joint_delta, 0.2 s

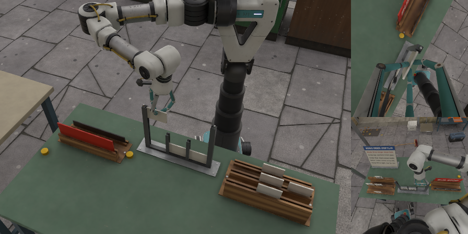R joints 87 84 -91 131 -94 98 71, 280 -348 256, -12 -16 -98, -92 40 5, 13, tips 0 -7 199, 14 7 200, -13 8 199. Torso joints 425. Base. Camera 1214 -247 1223, -68 -2 -73, -3 100 0

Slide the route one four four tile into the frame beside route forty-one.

R452494473492447445504487t500507497i500495499m500497500 B500500500
